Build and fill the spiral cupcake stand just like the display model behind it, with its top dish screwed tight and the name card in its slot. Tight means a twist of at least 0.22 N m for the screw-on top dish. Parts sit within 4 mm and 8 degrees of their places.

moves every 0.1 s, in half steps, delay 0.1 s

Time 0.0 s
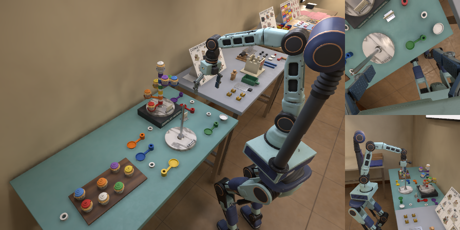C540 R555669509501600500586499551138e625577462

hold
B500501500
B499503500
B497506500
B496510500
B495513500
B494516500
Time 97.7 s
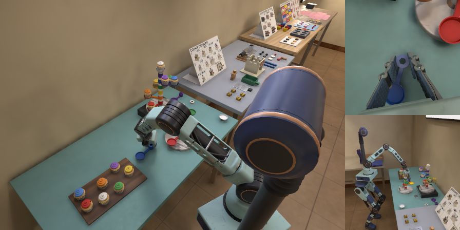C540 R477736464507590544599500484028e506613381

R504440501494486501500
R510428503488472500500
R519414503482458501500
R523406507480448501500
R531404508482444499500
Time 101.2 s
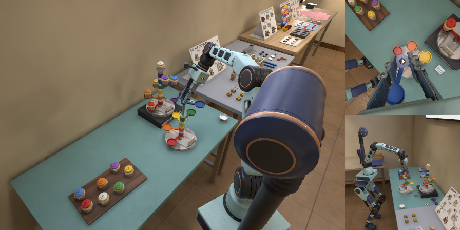C540 R522668486460590484464501593028e576594414

R500524500
R500526500
R500528500
R498532502
R500540502
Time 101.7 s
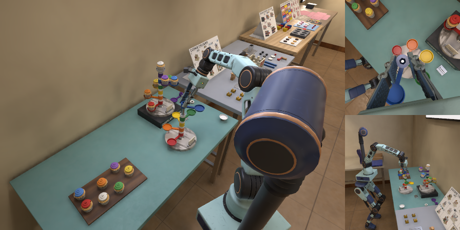C540 R522675485460590484464501593028e576595415

R500548502
R498544502
R498532502
R498522502
R500516502502500500520
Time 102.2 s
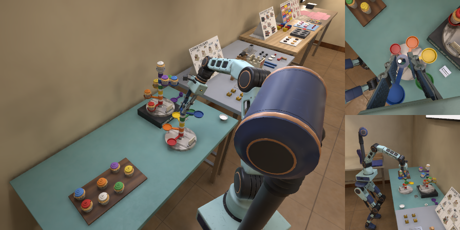C540 R522686485460590484464501593028e577597418

R500510502
R498504502
hold
hold
hold
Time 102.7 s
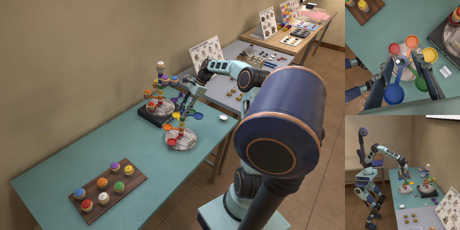C540 R522689486460590485464500593048e577598418

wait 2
R512488502
R523472507
R532452512
R531436508
R516418498
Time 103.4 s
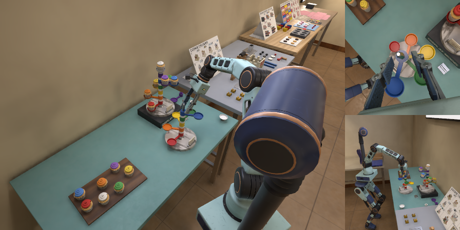C540 R526683487460590485464500593048e578597417

R492406487498502500500
R464410475
R443424466500502500500
R425436458500504500500
R419448455500506500500
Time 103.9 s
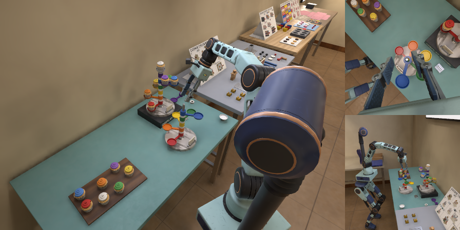C540 R521660483460590485466500594048e576590410

R415476457
R418504463498504500500
R438530472498506500500
R463542483
R481540491500502502500
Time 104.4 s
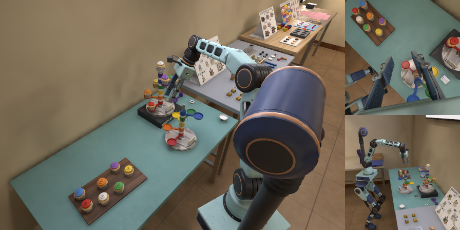C540 R501656472459591487471500596048e569587404

R490532497
R496518499
hold
hold
hold
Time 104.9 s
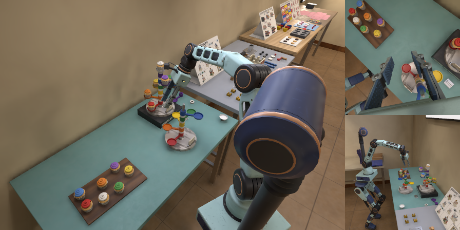C540 R498663471459590488472500596048e569587404

hold
B501499500
B501497500
B502494500
B503492500
B505490500
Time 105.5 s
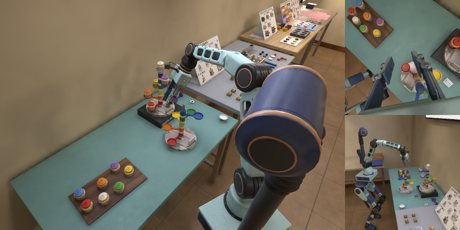C540 R499663472459590488472500596048e569587405

B506488500
B506486500
B507484500
B508482500
B509480500
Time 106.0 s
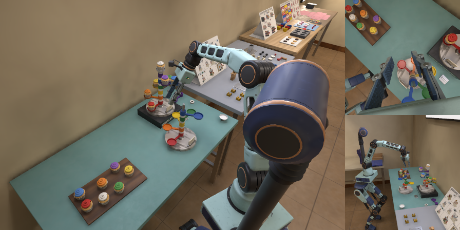C540 R504663479459590488472500596048e574587411

B510478500
B511476499
B512474499
B513472500
B513471500
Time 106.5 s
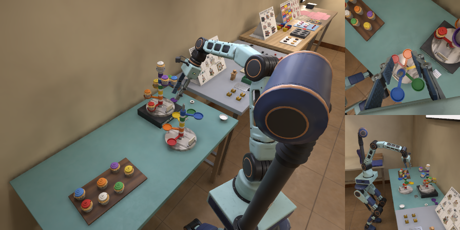C540 R512663491459590488472500596048e582587422

B513470500
B514468500
B515467500
B516466500
B516464500
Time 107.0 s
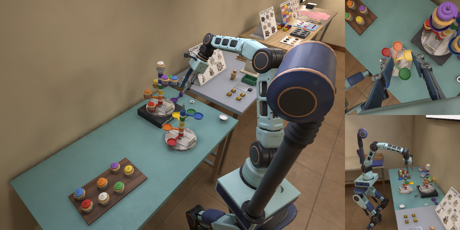C540 R523663506459590488472500596048e593587437

B516464499
B517463499
B517462500
R500500500 B518460500
B518461500
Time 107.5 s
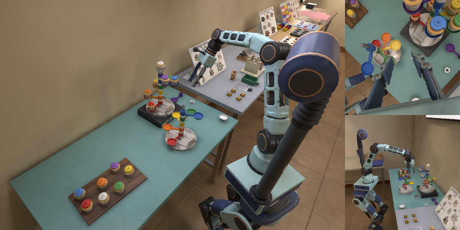C540 R536663524459590488472500596048e606587455

B518461500
B517461500
B518460499
B518460499
B519459500
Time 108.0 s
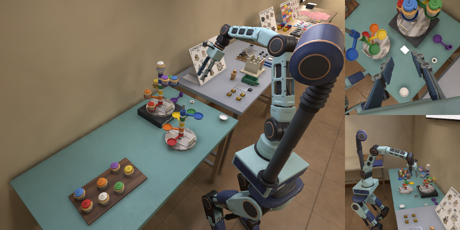C540 R551663543459590488472500596048e620587474

B518460500
B518460500
B517461500
B517462500
B517462500
